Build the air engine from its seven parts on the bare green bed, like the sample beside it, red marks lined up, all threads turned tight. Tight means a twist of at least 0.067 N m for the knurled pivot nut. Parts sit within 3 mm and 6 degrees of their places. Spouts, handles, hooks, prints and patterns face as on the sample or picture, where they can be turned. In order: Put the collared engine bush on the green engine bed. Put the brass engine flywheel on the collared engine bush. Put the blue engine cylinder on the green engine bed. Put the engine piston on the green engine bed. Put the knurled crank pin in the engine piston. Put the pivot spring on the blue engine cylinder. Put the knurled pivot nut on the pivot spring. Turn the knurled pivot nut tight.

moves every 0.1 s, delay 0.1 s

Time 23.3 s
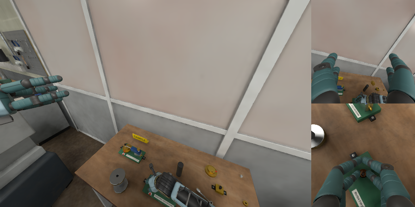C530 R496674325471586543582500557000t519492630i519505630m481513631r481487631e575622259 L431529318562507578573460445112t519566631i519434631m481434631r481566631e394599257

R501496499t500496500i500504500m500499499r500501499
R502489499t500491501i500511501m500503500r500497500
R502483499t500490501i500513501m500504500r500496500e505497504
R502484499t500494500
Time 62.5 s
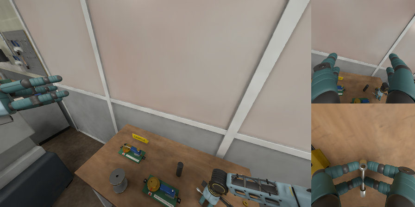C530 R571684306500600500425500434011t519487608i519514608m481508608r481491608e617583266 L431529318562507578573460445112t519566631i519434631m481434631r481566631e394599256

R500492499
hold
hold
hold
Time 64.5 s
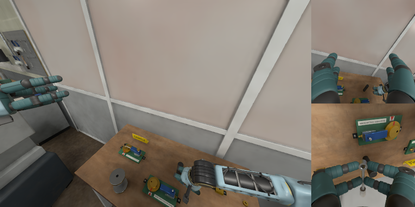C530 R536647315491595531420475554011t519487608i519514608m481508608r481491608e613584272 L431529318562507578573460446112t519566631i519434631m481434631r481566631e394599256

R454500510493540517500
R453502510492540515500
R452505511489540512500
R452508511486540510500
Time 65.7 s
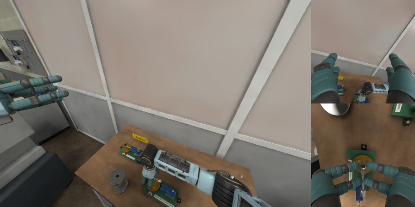C530 R493666324500600501537499593011t519487608i519514608m481508608r481491608e562606287 L431529317562507578573460446112t519566631i519434631m481434631r481566631e394599256

R499518500
hold
hold
hold
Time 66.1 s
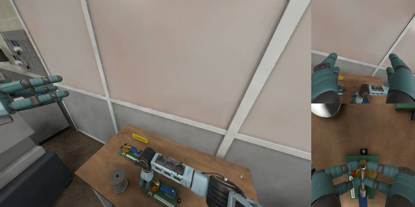C530 R491672325500600500543500590011t519487608i519514608m481508608r481491608e556607285 L431529317562507578573460445112t519566631i519434631m481434631r481566631e394599256

hold
Ri500494496m500496497r500504497
hold
hold
R502500499
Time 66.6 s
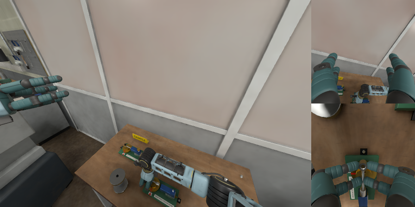C530 R492673325500600500542500591011t519487608i519514608m481508608r481491608e557607285 L431529317562507578573460445112t519566631i519434631m481434631r481566631e394599256

hold
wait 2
R501504497500498500500
R502508494500496500500
R504508493500495500500
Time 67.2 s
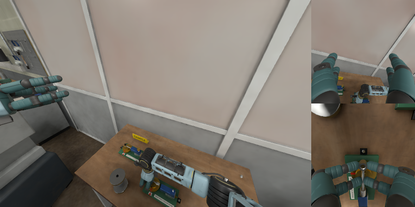C530 R492673325500600500542500591011t519486608i519513608m481508608r481491608e557607285 L431529317562507578573460445112t519566631i519434631m481434631r481566631e394599256

R507505494
R508502495
R509501495
R507500496
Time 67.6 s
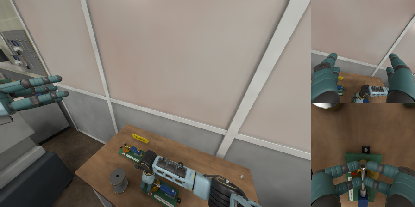C530 R493675323500600500538500592011t519486608i519513608m481508608r481491608e559608284 L431529317562507578573460445112t519566631i519434631m481434631r481566631e394599256

hold
hold
hold
R505499499499501499500
R509499498499502498500
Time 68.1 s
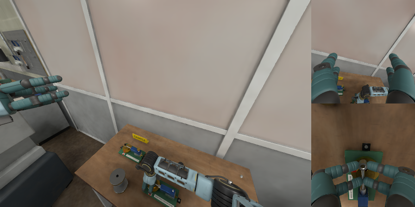C530 R495676322500600500538500592011t519486608i519513608m481507607r481492607e560609284 L431529317562507578573460445112t519566631i519434631m481434631r481566631e394599256

R513500498499503498500
R513500497499504498500i500494496m500498499r500503499
R511501498499503498500
R508501498499502497500
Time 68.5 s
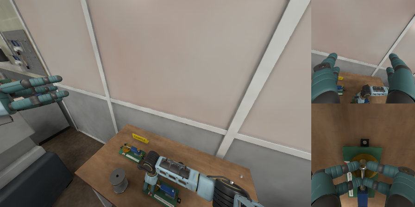C530 R498676322502600499541500591011t519486608i519513608m481507607r481492607e562609284 L431529317562507578573460445112t519566631i519434631m481434631r481566631e394599256

R506501499
hold
hold
hold
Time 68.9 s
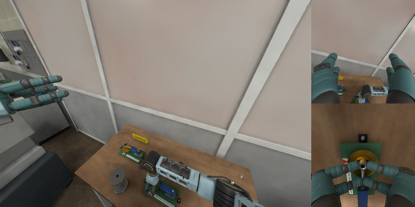C530 R500676322505600498542500591011t519486608i519513608m481507607r481492607e562609284 L431529317562507578573460445112t519566631i519434631m481434631r481566631e394599256

R501499499i500495496m500499500r500502499
R501498499t500501499i500498499r500501500
Rt500499500i500501500m500501500r500499500
Rt500497500i500503500m500503500r500497500
Rt500495500i500505500m500505500r500495500
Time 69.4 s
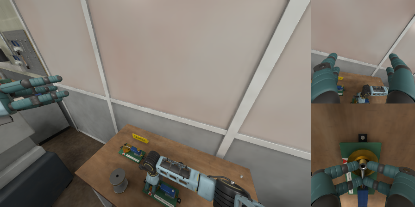C530 R500676322505600498542500591013t519485608i519515609m481508607r481491608e562609284 L431529317562507578573460445112t519566631i519434631m481434631r481566631e394599256

Rt500491500i500509500m500514501r500487501
Rt500495500i500505500m500512501r500489501
hold
hold
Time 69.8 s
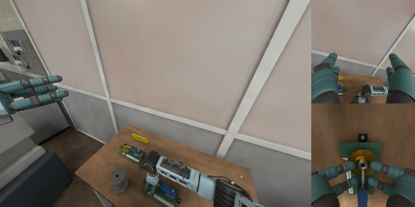C530 R500676322505600498542500591027t519478608i519521609m481518608r481482609e562609284 L431529317562507578573460445112t519566631i519434631m481434631r481566631e394599256

R501489499t500500501m500502501
R501479500e504493506
R501472500e505492508
R501472500
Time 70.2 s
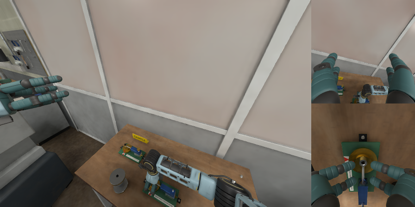C530 R500672322505600498542500591027t519478609i519522609m481522609r481479609e563608284 L431529317562507578573460445112t519566631i519434631m481434631r481566631e394599256

R500479499
hold
hold
hold
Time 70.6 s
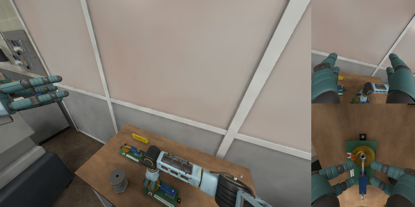C530 R500666322505600498542500591027t519478609i519522609m481522609r481479609e564607286 L431529317562507578573460445112t519566631i519434631m481434631r481566631e394599256

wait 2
Rt500499502i500502503m500502502r500498503
Rt500489512i500511513m500511512r500489513
Rt500475520i500527521m500527521r500473521
Rt500463518i500535519m500535519r500464519
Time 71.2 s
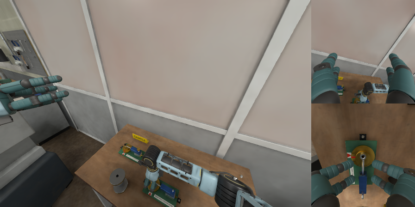C530 R500666322505600498542500591041t519471618i519528617m481528617r481472617e564606286 L431529317562507578573460445112t519566631i519434631m481434631r481566631e394599256

Rt500469509i500532510m500532510r500468510
Ri500521502m500521502r500479502
Rt500493499
hold
